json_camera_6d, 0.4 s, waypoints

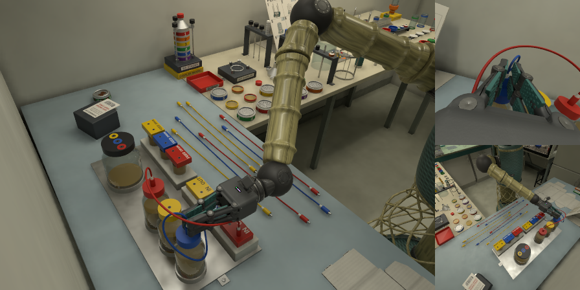R -53 160 684, -83 34 -44, -56 -54 63, 11. Camera 737, 1 -78 -63
{"arm": {"position": [-0.053, 0.160, 0.684], "rotation": [0.027, -0.767, -0.641, -0.560, -0.543, 0.626], "gripper": 0.011}}

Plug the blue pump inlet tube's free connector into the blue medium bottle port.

{"arm": {"position": [-0.053, 0.160, 0.684], "rotation": [0.027, -0.767, -0.641, -0.560, -0.542, 0.626], "gripper": 0.026}}
